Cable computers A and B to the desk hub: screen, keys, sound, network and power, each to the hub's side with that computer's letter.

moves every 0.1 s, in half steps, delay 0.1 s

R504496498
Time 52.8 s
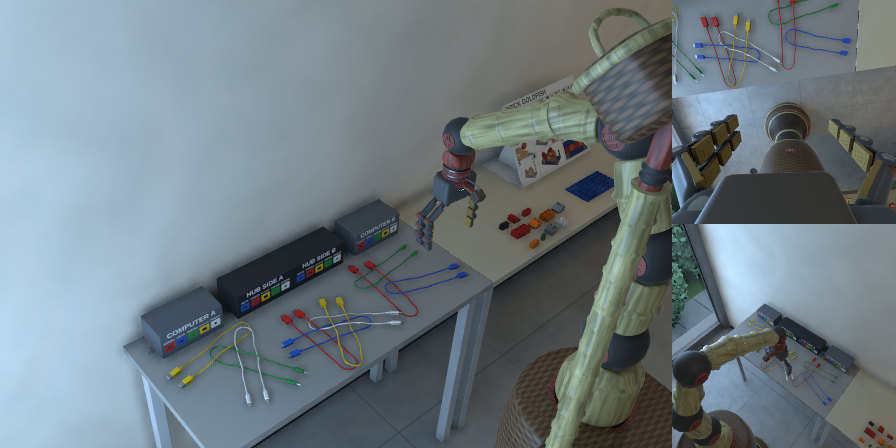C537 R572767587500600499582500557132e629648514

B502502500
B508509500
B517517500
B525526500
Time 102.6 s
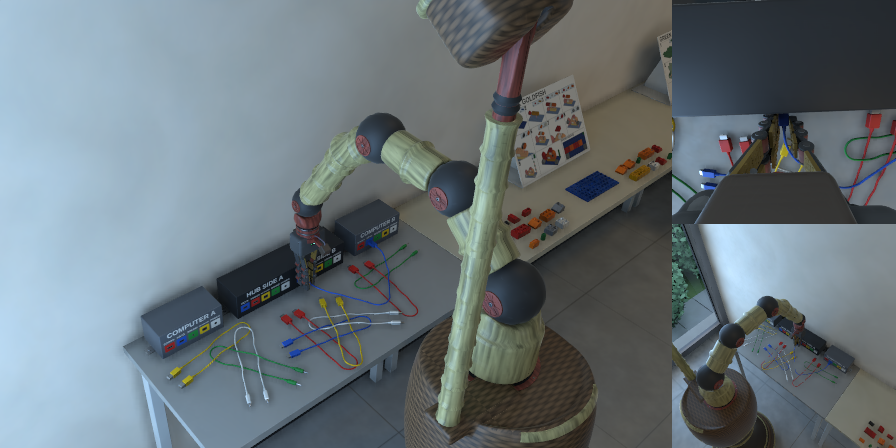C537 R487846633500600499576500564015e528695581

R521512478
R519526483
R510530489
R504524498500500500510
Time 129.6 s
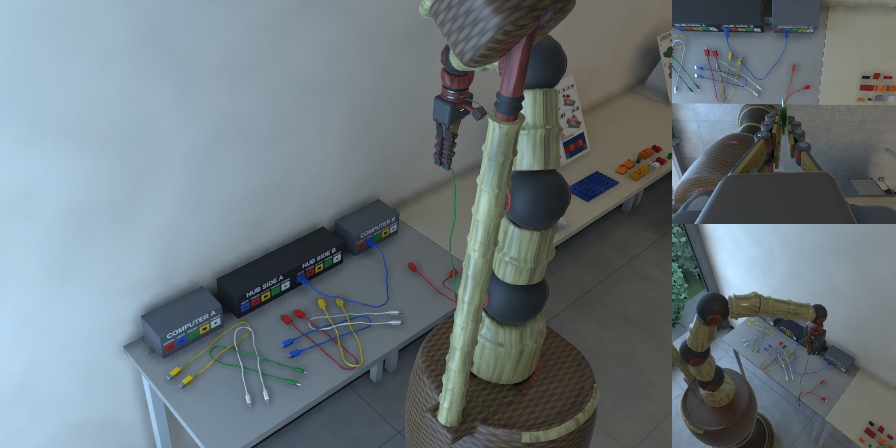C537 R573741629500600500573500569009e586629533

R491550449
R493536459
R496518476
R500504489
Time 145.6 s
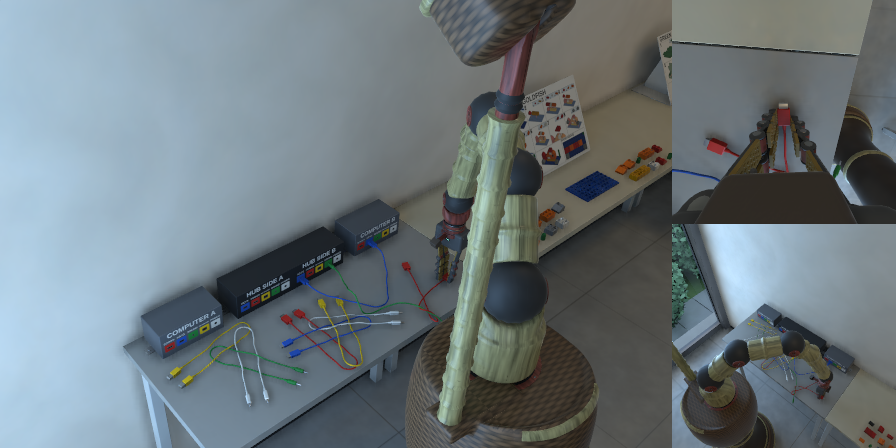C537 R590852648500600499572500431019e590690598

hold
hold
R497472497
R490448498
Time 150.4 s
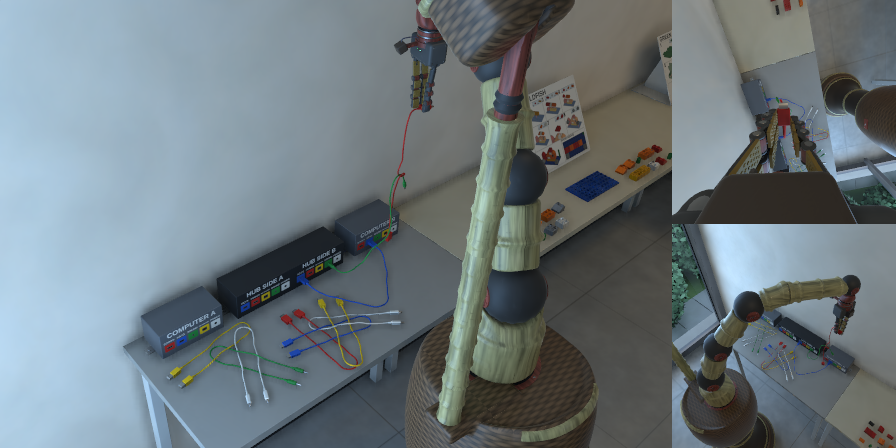C537 R560718665500600500546500411019e579639561

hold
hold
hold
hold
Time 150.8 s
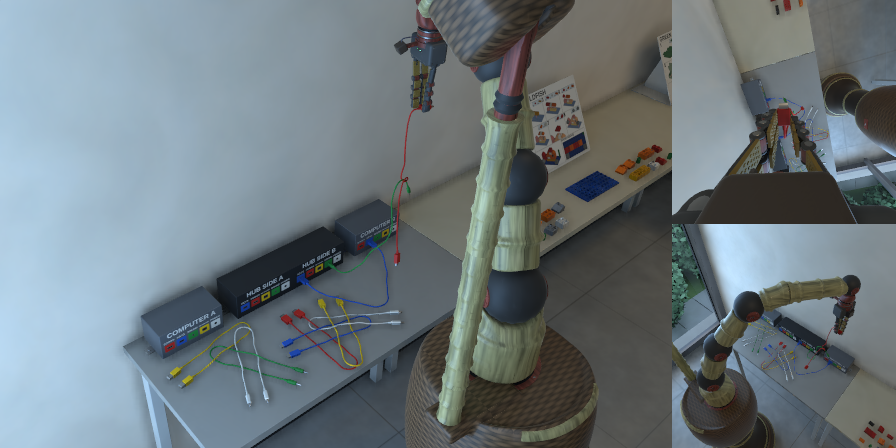C537 R560718665500600500546500411019e579639561

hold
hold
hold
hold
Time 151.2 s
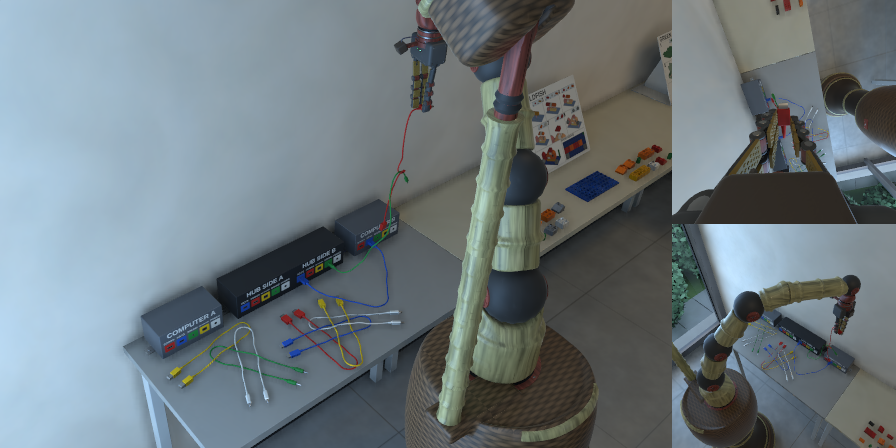C537 R560718665500600500546500411019e579639561

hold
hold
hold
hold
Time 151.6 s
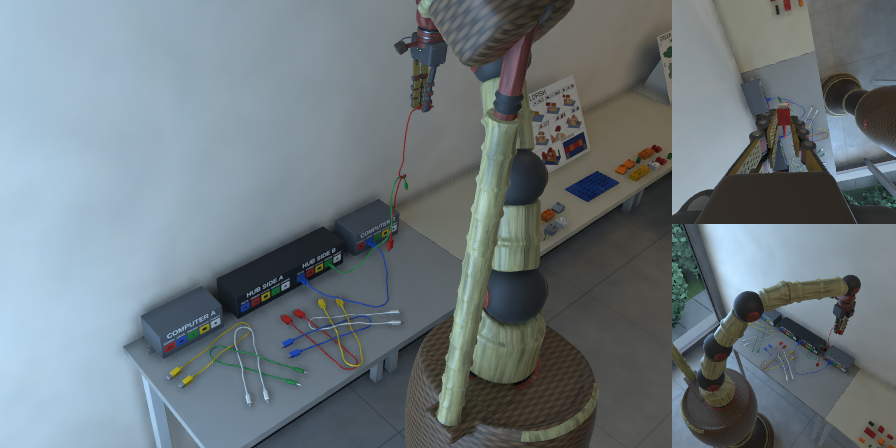C537 R560718665500600500546500411019e579639561

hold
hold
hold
R519482494
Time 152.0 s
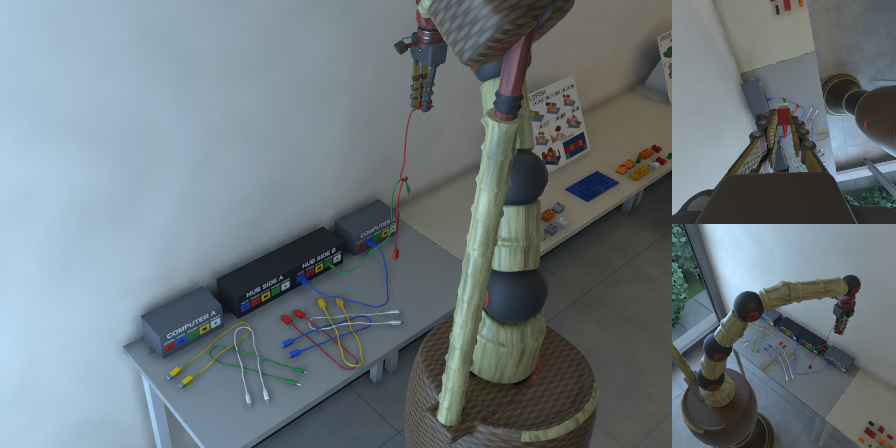C537 R560718665500600500546500411019e579639561

R537470490
R552458490
R556456489
R554454489
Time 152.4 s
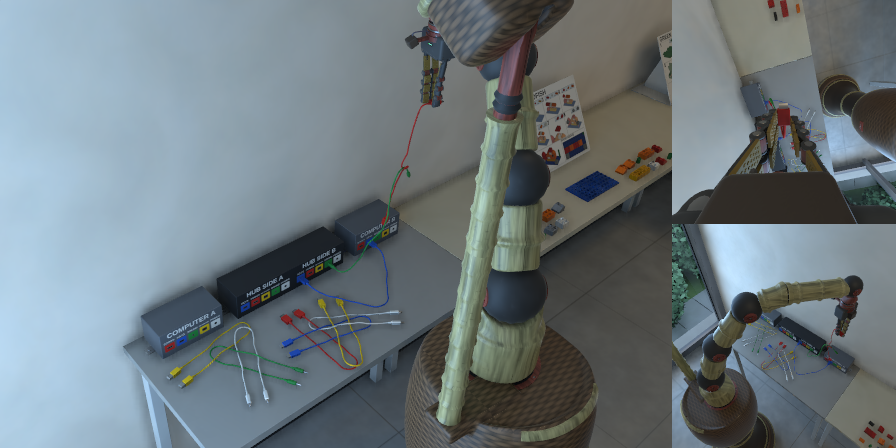C537 R568713664500600500546500411019e582638559

R552458490
R552458490
R555456491
R556454489
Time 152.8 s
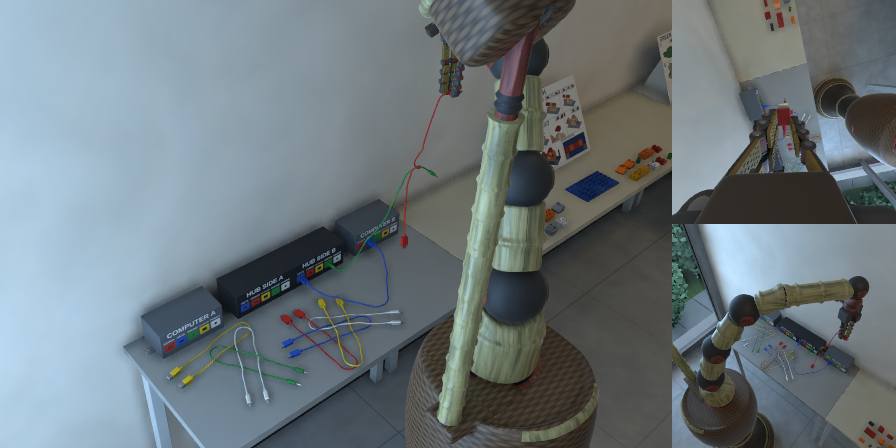C537 R579705663500600500546500411019e586636557

R556454489
R556456489
R554456489
R554458489
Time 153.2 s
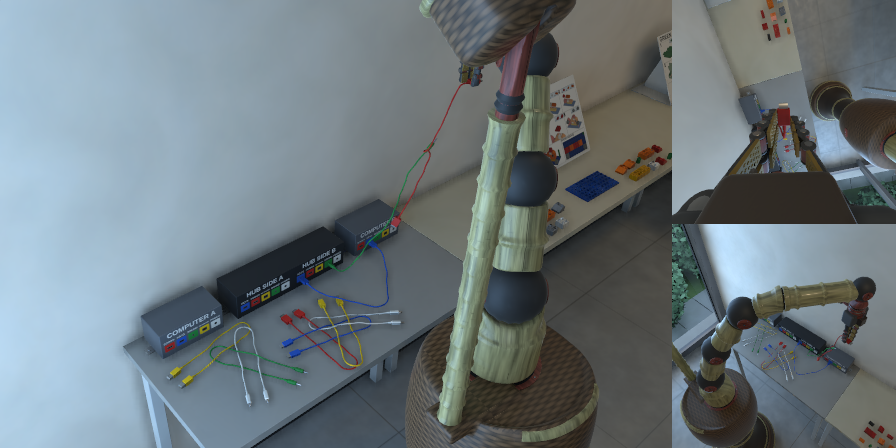C537 R590697662500600500546501411019e590635556

R552456490
R548460490
R539468489
R523478492
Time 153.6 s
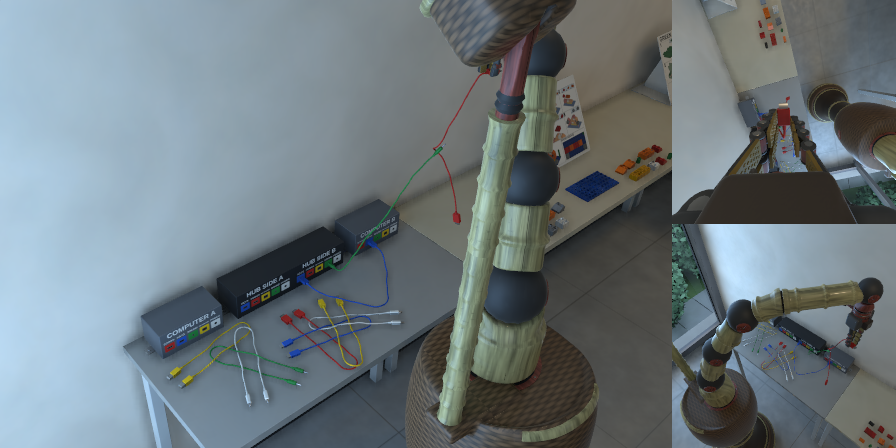C537 R601689661500600500546501411019e593635556

hold
R498496496
hold
hold
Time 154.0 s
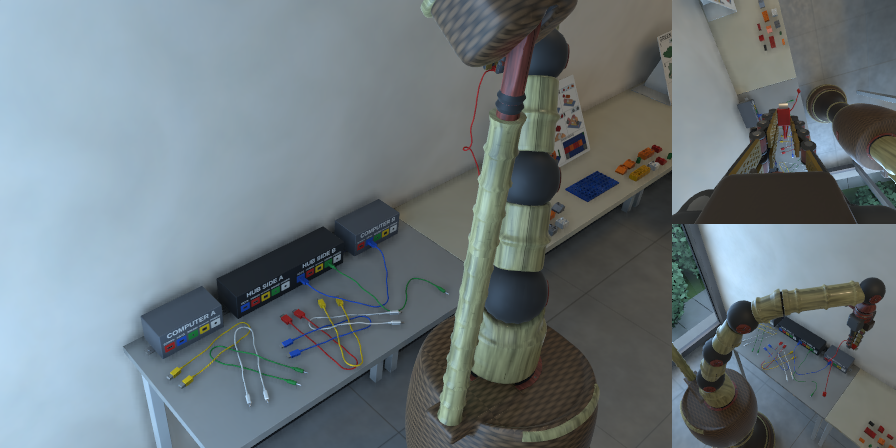C537 R602688660500600500546500411019e594635556

hold
hold
hold
hold
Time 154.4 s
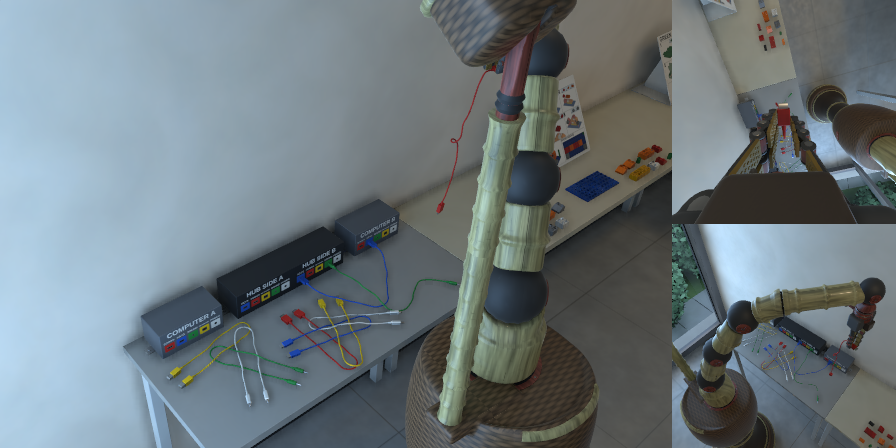C537 R603688660500600500546500411019e594635556

hold
hold
hold
hold
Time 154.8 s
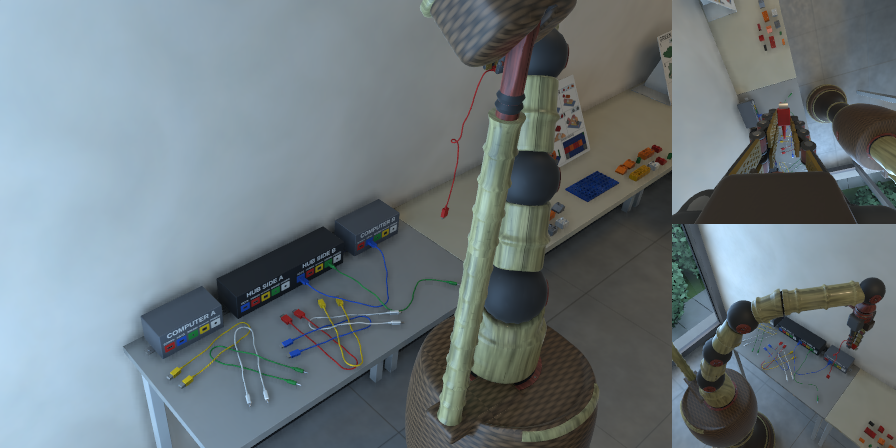C537 R603688660500600500546500411019e594635556

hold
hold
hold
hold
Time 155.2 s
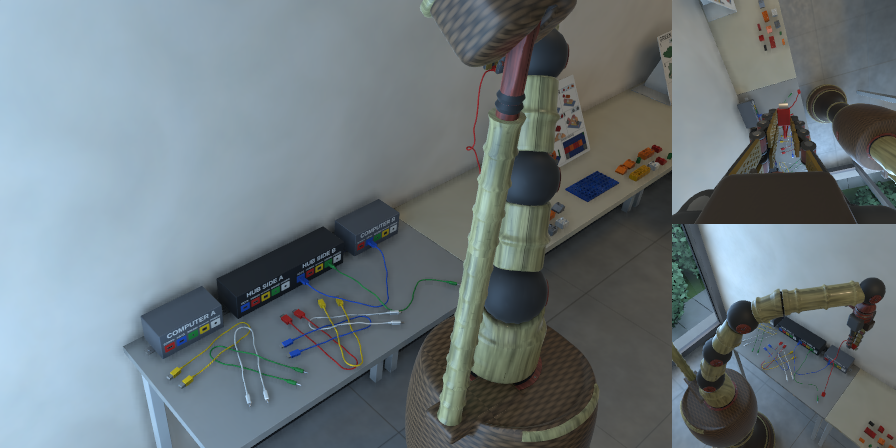C537 R603688660500600500546500411019e594635556

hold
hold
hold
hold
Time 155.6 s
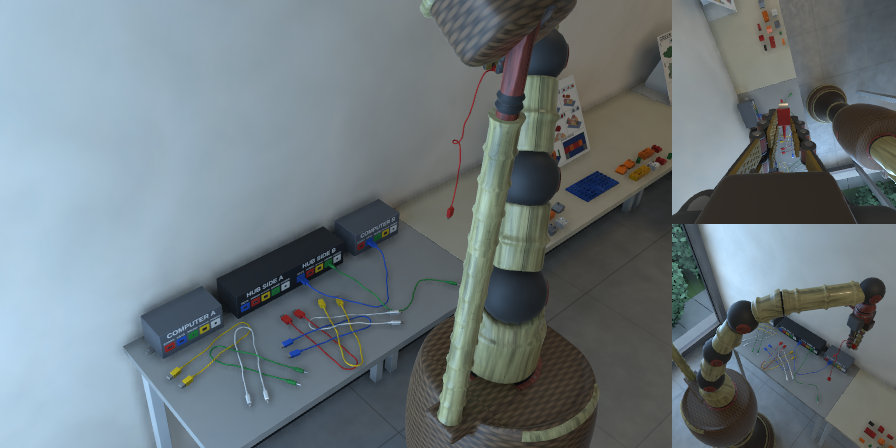C537 R603688660500600500546500411019e594635556

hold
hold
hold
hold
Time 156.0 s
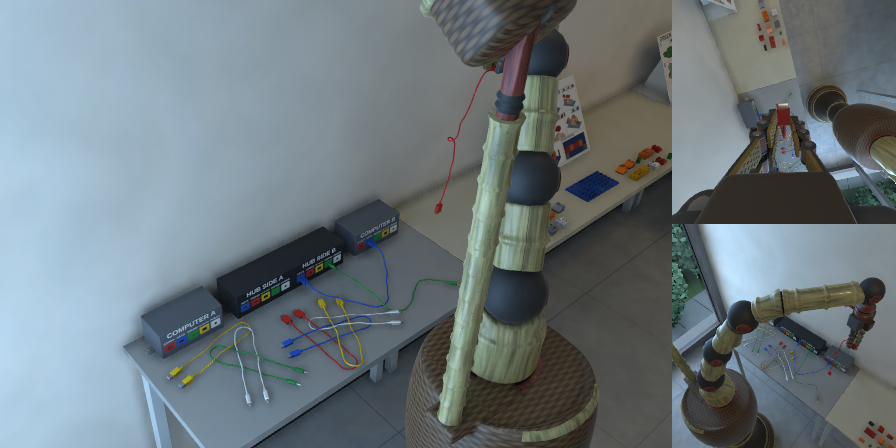C537 R603688660500600500546500411019e594635556

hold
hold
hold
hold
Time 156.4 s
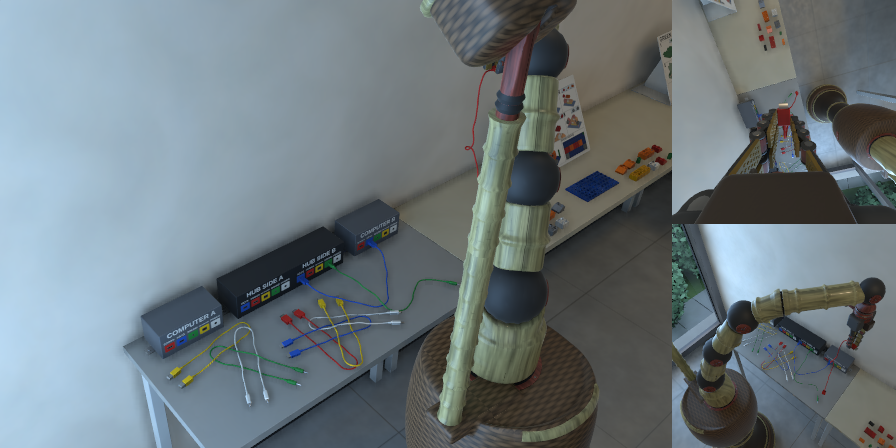C537 R603688660500600500546500411019e594635556

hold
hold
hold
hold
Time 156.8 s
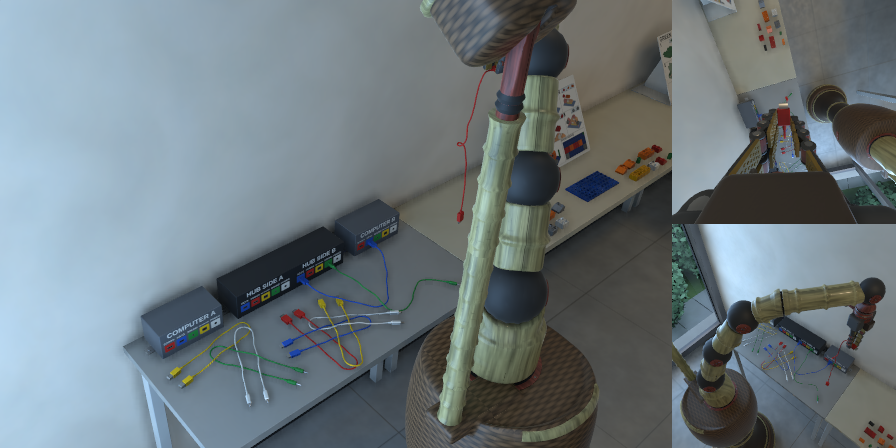C537 R603688660500600500546500411019e594635556

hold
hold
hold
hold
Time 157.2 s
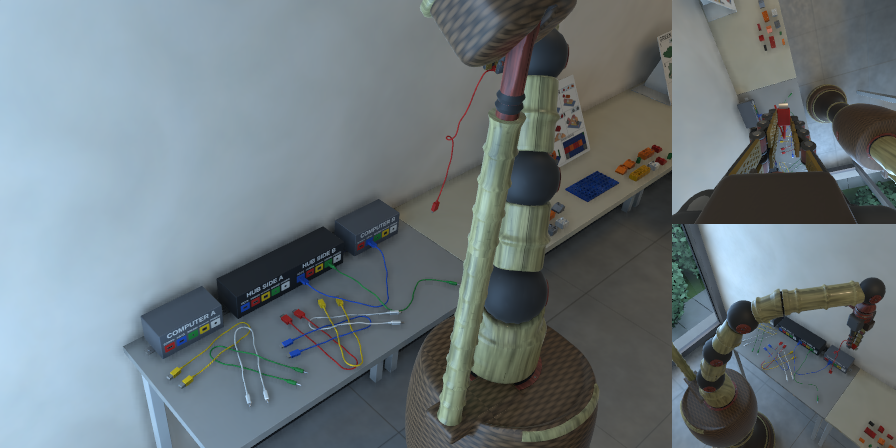C537 R603688660500600500546500411019e594635556

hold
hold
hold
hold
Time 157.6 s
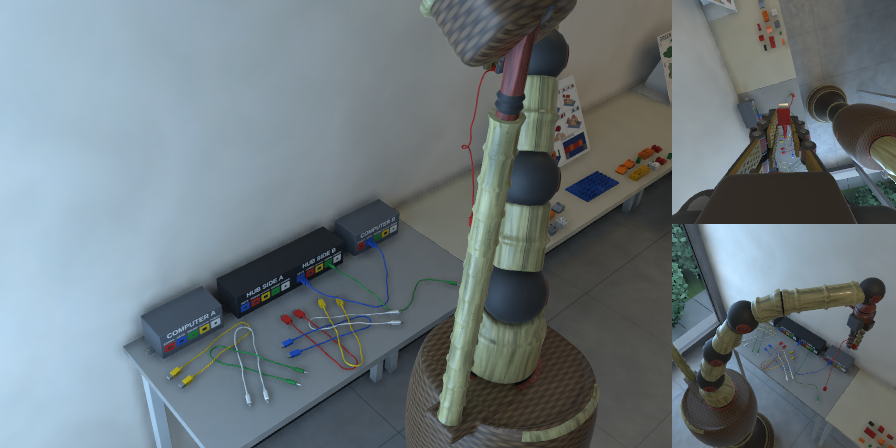C537 R603688660500600500546500411019e594635556

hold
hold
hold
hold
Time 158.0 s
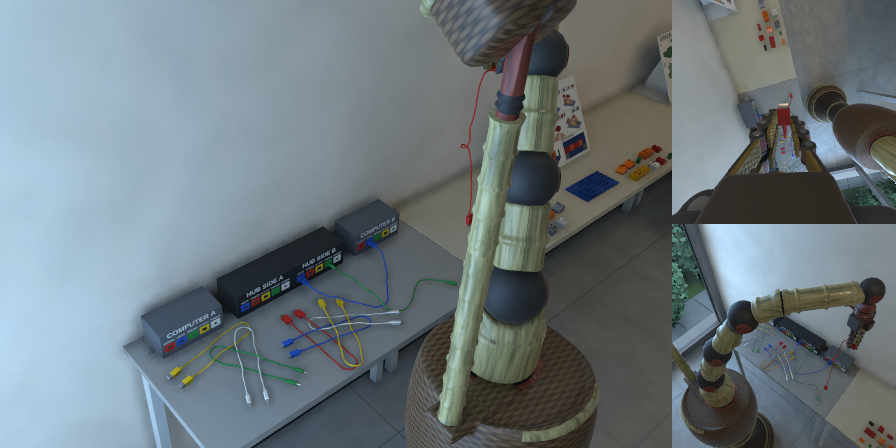C537 R603688660500600500546500411019e594635556

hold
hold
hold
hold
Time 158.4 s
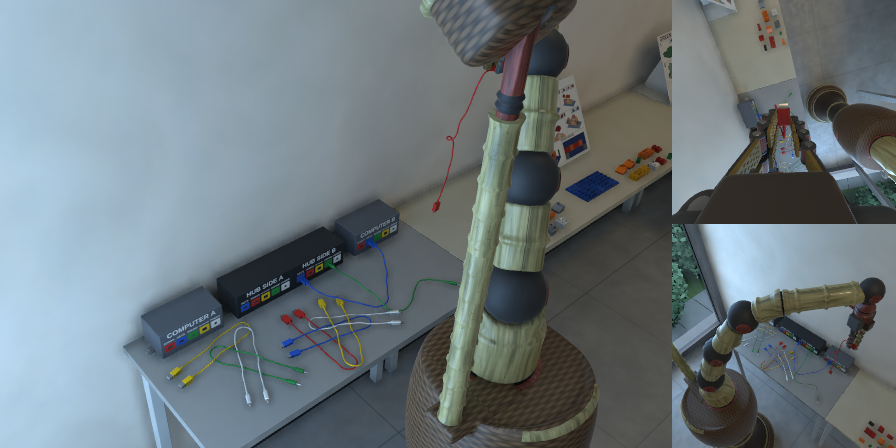C537 R603688660500600500546500411019e594635556

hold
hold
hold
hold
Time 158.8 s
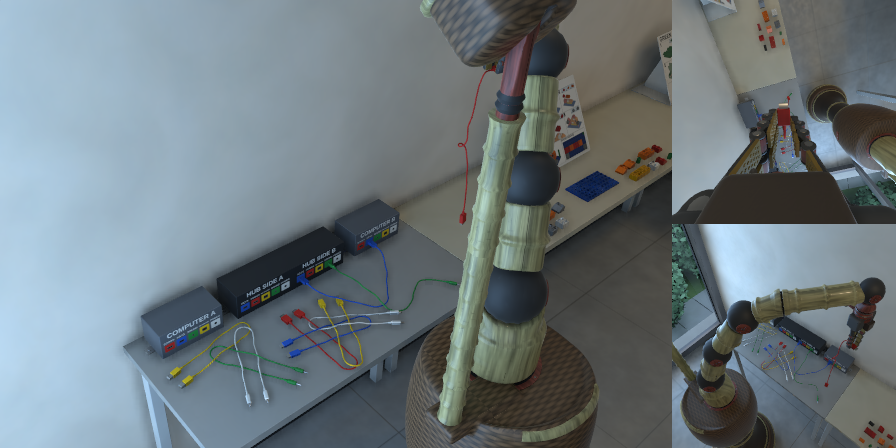C537 R603688660500600500546500411019e594635556

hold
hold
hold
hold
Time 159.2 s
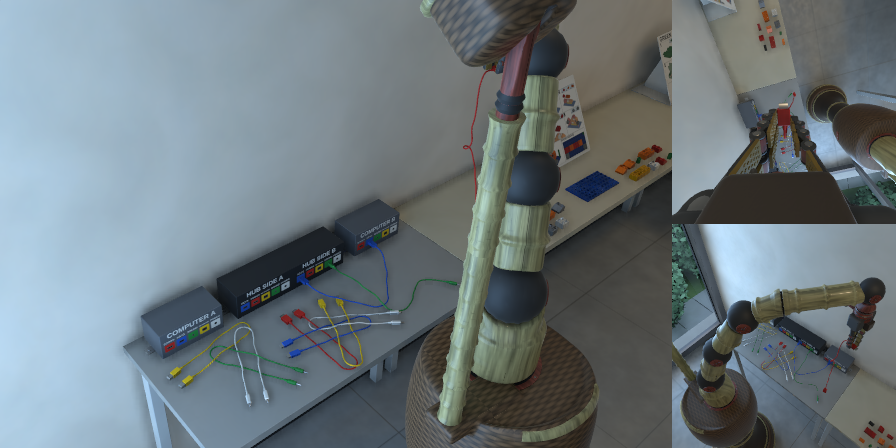C537 R603688660500600500546500411019e594635556

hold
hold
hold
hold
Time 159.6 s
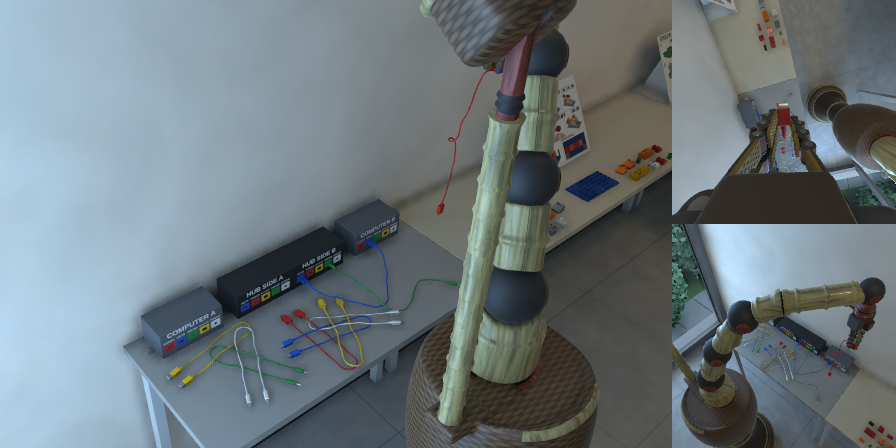C537 R603688660500600500546500411019e594635556

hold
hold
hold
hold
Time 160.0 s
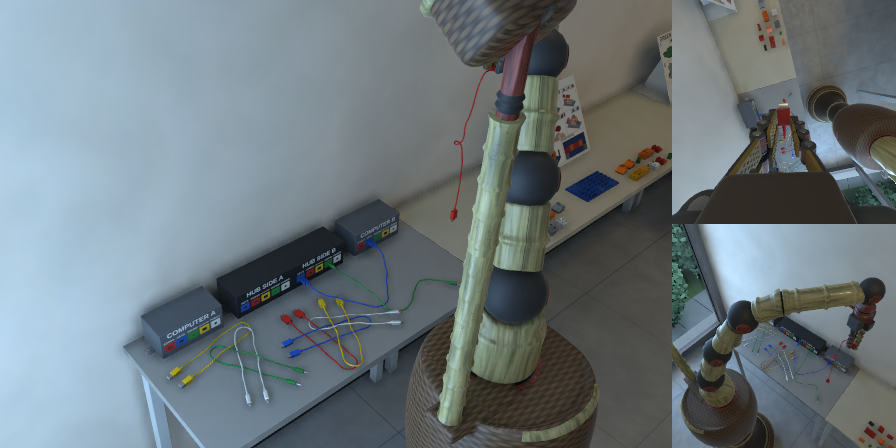C537 R603688660500600500546500411019e594635556

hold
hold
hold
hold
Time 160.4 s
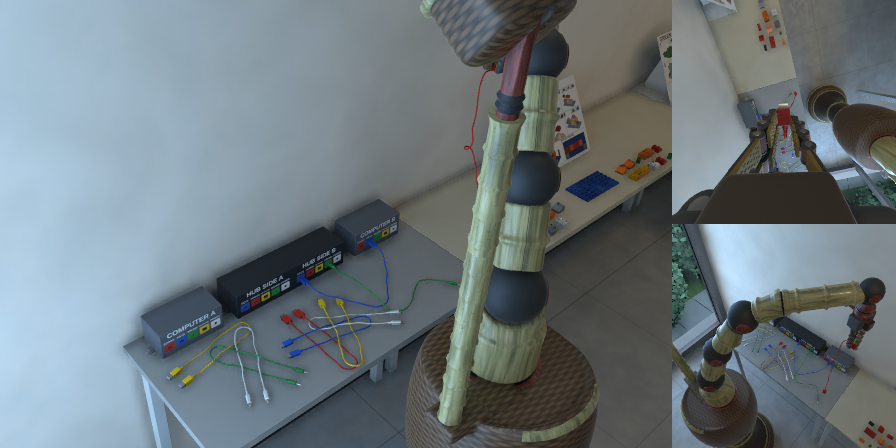C537 R603688660500600500546500411019e594635556

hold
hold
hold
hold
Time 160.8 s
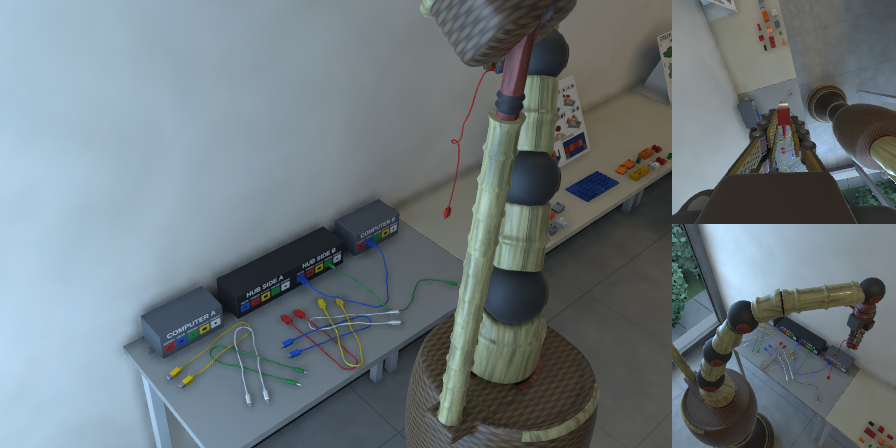C537 R603688660500600500546500411019e594635556

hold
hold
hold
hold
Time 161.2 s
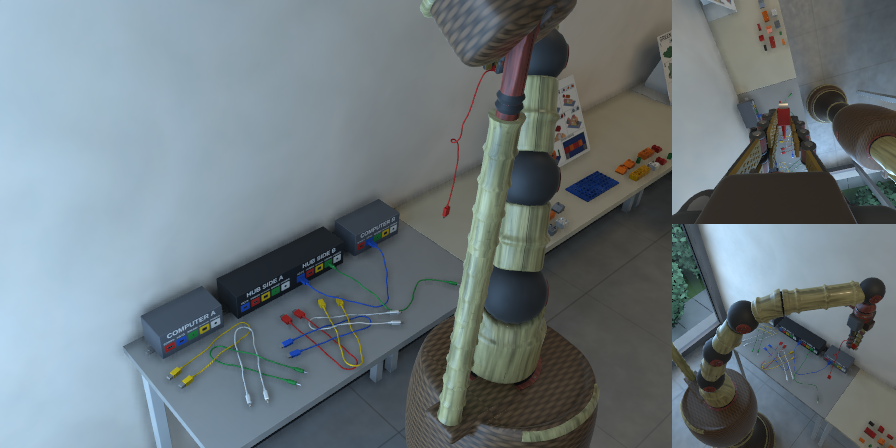C537 R603688660500600500546500411019e594635556

R498496495500484500500
R496496495500470500500
R493496494500462500500
R493498494500462500500
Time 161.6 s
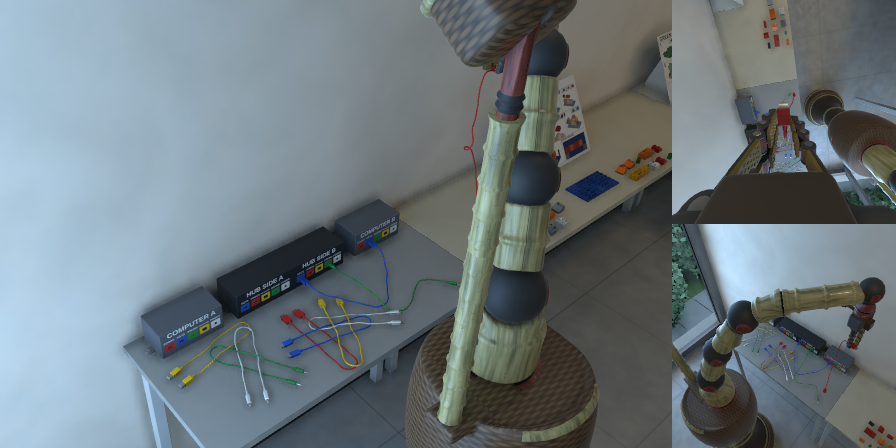C537 R602688660500600500557500418019e594635556

R493498494500462500500
R494496496500462500500
R491496495500462500500
R489496494500462500500
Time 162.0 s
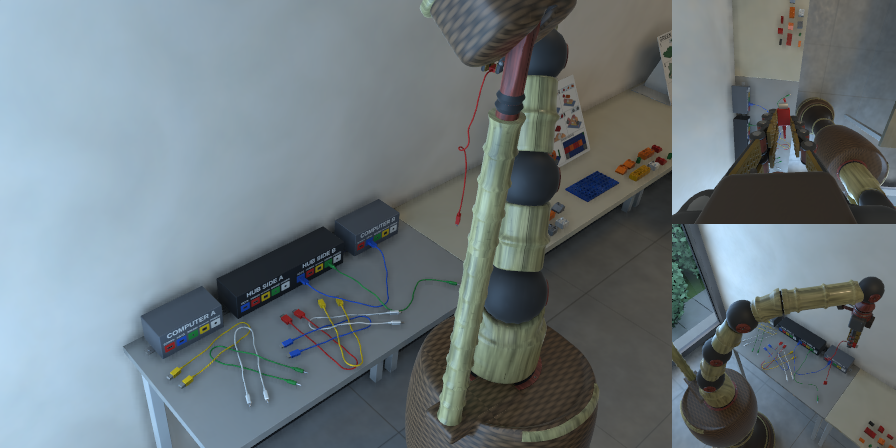C537 R601688660500600500577500436019e594635556

R489496494499462498500
R489496494499462498500
R489496494500462500500
R489496494500462500500
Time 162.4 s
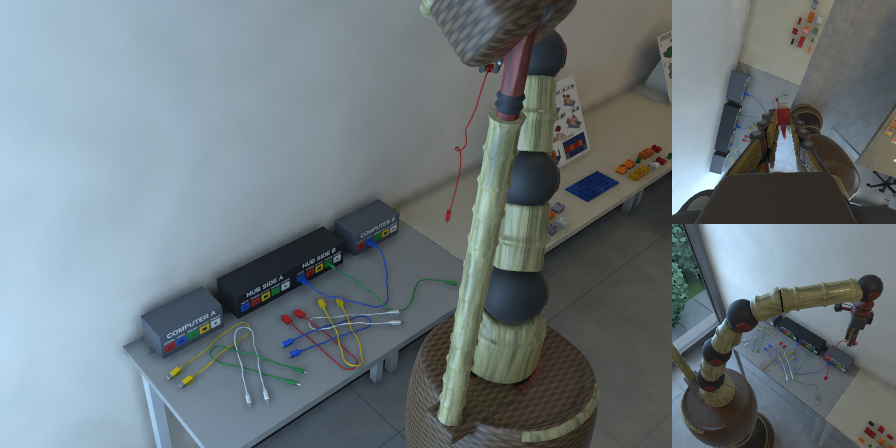C537 R599688660500600500591500458019e593635556

R490496493500462500500
R489498494500462500500
R489498494500462500500
R489496494500462500500
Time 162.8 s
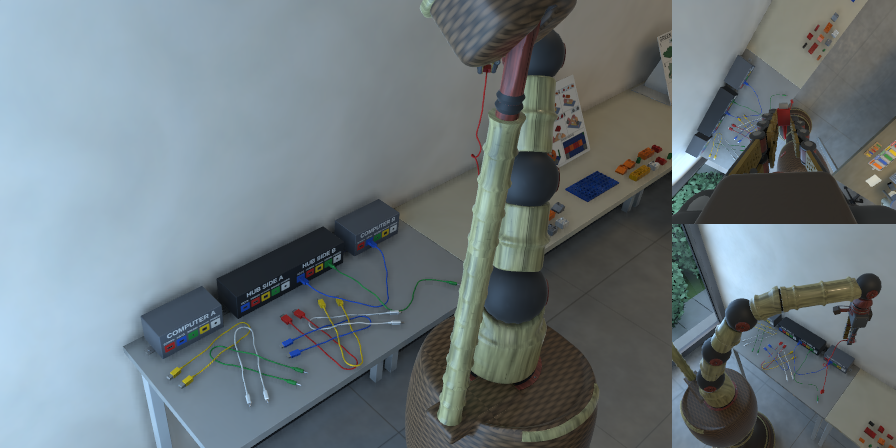C537 R597688660500600500599500484019e592634555

R489496494500462500500
R489496494500462500500
R489496494500462500500
R489496494500462500500
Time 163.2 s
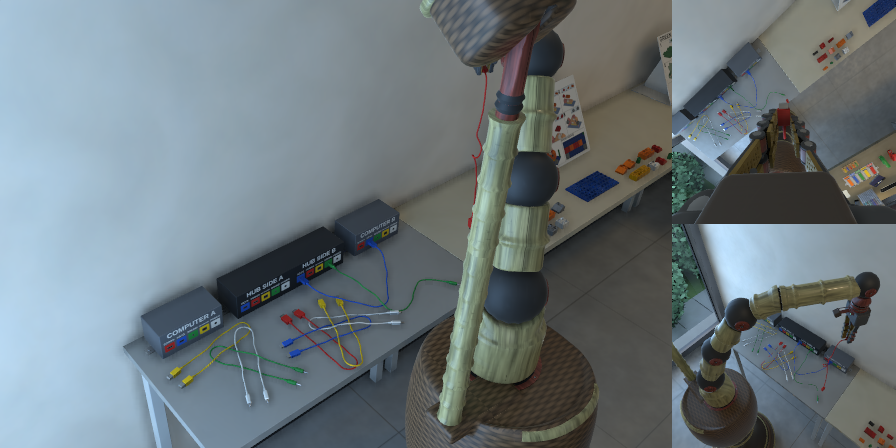C537 R595688659500600500599500510019e592634555

R489496494500462500500
R489496494500462500500
R489496494500462500500
R489496494500462500500
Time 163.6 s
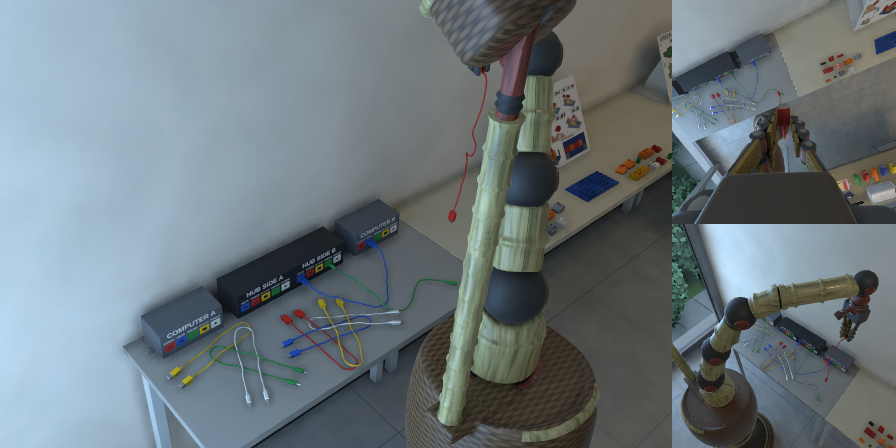C537 R592688659500600500593500536019e591634554

R489496494500462500500
R489496494500462500500
R489496494500462500500
R489496494500462500500
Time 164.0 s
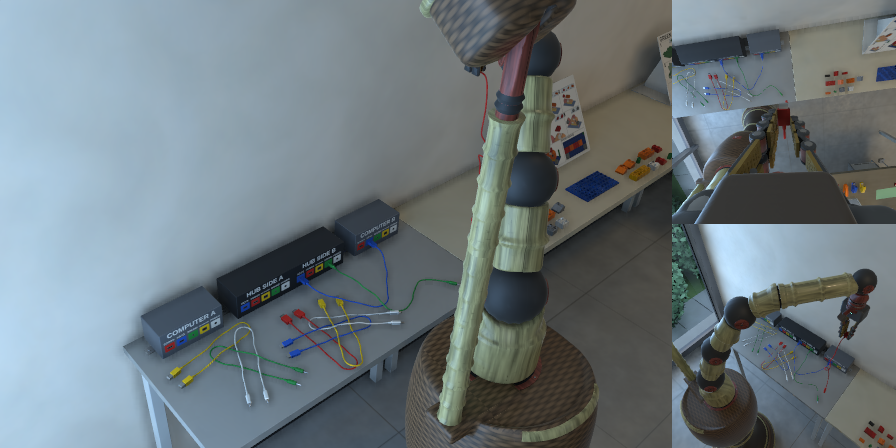C537 R590688659500600500580500560019e590634554

R487496495500462500500
R487500495499462498500
R489516494499462498500
R489540494500462500500
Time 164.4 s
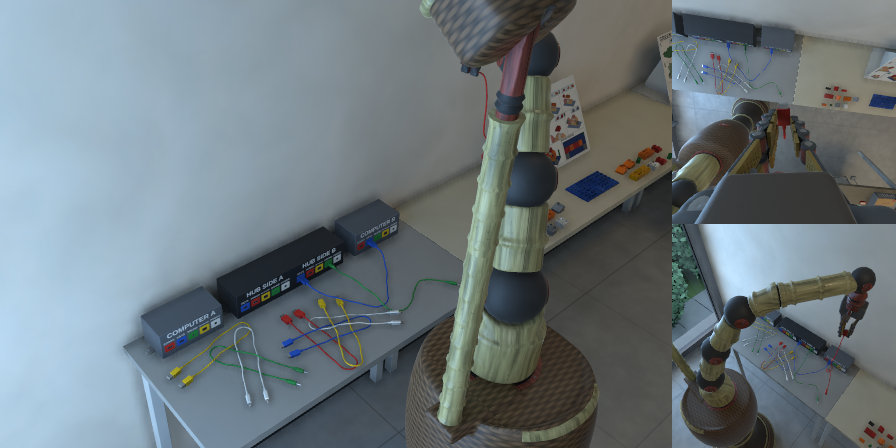C537 R588688658500600499561500579019e589634554

R491566495500462500500
R493582494502462499500
R496580495502468499500
R496566495501476502500
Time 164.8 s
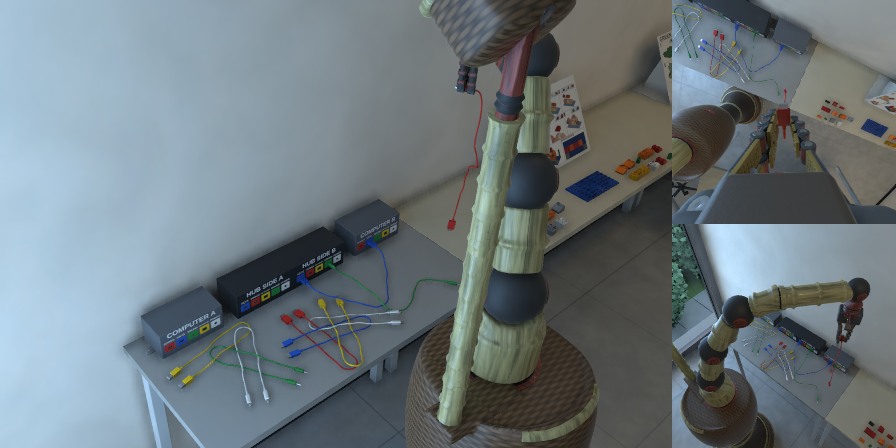C537 R586703658500600500539500592019e589634553

R496558495500480500500
R498558496500482500500
R497564497502482499500
R497562497502482499500
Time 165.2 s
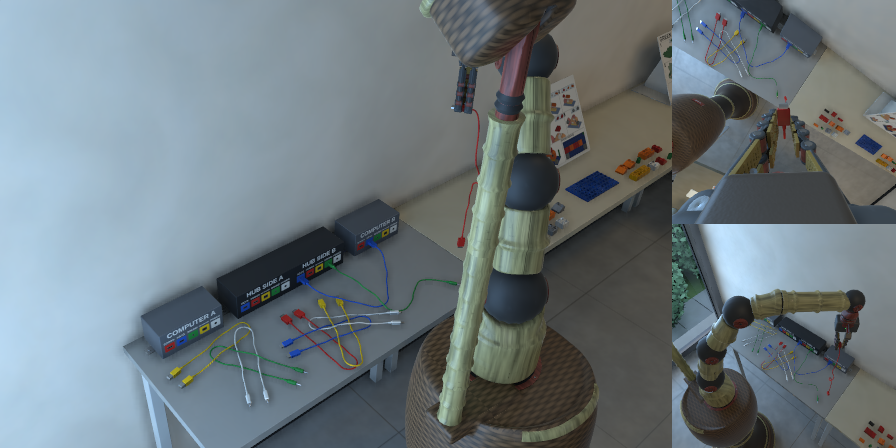C537 R586716658500600500525500597019e589635553

R498542495500488500500
hold
hold
hold
